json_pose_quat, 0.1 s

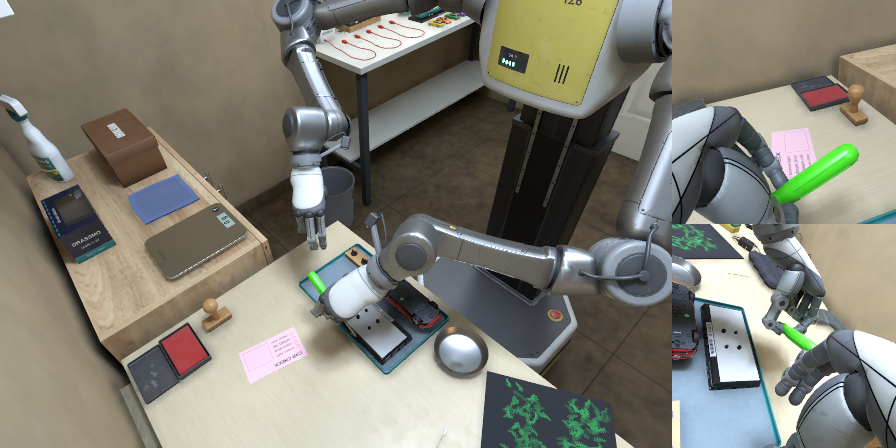R 588 -160 134, 0 2 -100, 65 76 2, 48, tips 14 24 134, 25 88 136, 7 89 136, -11 43 71. L 676 -14 97, 1 -47 -88, -100 -1 0, 5, tips 17 -35 122, 19 -64 123, 7 -48 68, -11 -46 60. Base. Camera 919 392 777, -40 -59 -70, -77 63 -8
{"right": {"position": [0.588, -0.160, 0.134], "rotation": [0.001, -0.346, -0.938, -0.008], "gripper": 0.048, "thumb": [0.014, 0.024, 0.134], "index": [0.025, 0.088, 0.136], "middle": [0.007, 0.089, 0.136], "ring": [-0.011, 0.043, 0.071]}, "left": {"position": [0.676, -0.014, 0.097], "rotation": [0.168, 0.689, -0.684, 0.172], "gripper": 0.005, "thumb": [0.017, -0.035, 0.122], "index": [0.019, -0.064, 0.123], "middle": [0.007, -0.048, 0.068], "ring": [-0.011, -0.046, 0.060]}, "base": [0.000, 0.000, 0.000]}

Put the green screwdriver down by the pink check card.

{"right": {"position": [0.588, -0.162, 0.133], "rotation": [-0.001, -0.356, -0.934, 0.000], "gripper": 0.047, "thumb": [0.015, 0.025, 0.133], "middle": [0.006, 0.089, 0.136]}, "left": {"position": [0.702, -0.020, 0.074], "rotation": [0.079, 0.708, -0.697, 0.084], "gripper": 0.000, "thumb": [0.016, -0.047, 0.118], "index": [0.021, -0.053, 0.118]}}
